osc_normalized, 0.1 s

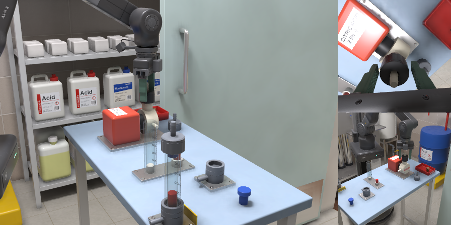R 576 131 140, 0 0 -100, 46 89 0, 58. Camera 419 -1001 470, 19 93 -32, 98 -19 1

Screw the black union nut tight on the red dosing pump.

[-0.003, -0.002, -0.002, 0.000, 0.001, 0.310, -0.06]
